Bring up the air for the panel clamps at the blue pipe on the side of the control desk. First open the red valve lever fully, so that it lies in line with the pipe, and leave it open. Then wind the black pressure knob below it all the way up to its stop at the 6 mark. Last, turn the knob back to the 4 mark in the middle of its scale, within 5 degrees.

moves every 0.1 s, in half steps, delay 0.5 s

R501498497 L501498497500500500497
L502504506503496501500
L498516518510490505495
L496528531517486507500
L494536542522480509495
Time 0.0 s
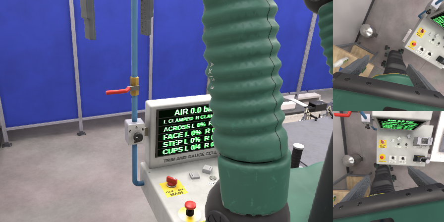C523 R543533472500600500579500561110e585502419 L479527400500600500579500561110e520495344

L494540551527476510500
L493542553529476509494
L491542554530476508500
L492544556530476508495
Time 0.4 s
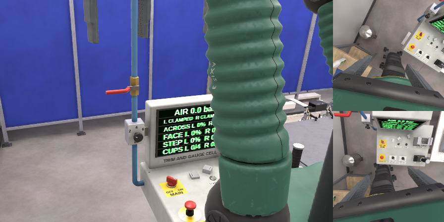C523 R542533472500600500579500561110e585502419 L478532405496600508574497567096e522494342

L492542556532476506500
L492542556531478504495
L491542554533478503500
L491540554533478503494
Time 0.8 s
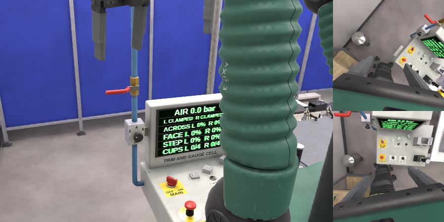C523 R543533472500600500579500561110e585502419 L476540416489597523563489577090e526493336

L491538554535478503500
L491540554534478501495
L491540554534480501500
L491540554535482498494
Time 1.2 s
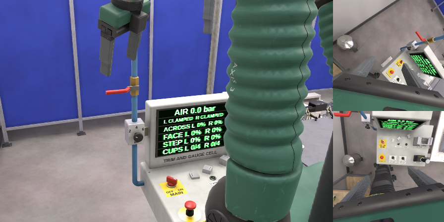C523 R543533472500600500579500561110e585502419 L474550428480589541551474582081e529493333

L493540553535482498500
L491538554535482498495
L491538554537482496500
L491538554537484496495
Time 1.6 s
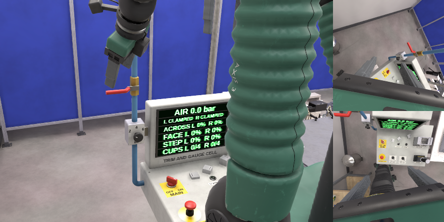C523 R543533472500600500579500561110e585502419 L472559439472578556538455581070e529493334

L493538553537486496500e481512560
L494538555537486496494
L494536555538490493500
L491536552538490493500
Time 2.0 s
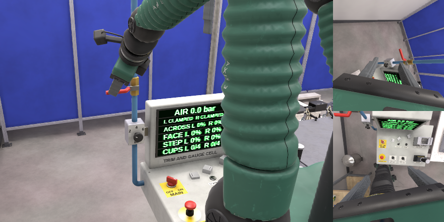C523 R543533472500600500579500561110e585502419 L469569453465561571525432569054e525494339

L491536554537494491500
L494536555537496491500
L491536554539498491500
L491534554539502491497
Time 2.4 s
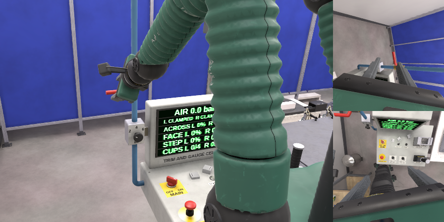C523 R543533472500600500579500561110e585502419 L468577463461545580517418554048e521497353

L491530554538504489500
L491526552536504487500
L492520545530504489500
L493512534523504494500e477558542
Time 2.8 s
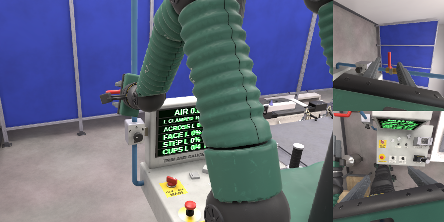C523 R543533473500600500579500561110e585502419 L466585475460525588509405531048e512506369

L495502521516502497500
hold
L502496499
hold
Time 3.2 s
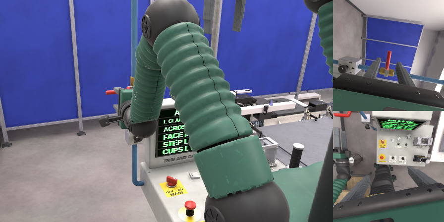C523 R542533473500600500579500561110e585502419 L463591486463506593502400507045e502521382

hold
hold
R501498497
L501494496
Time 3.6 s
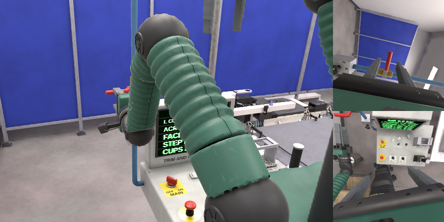C523 R543533473500600500579500561110e585502419 L463592490464500593500400501045e501525386

hold
hold
hold
hold
L496496514
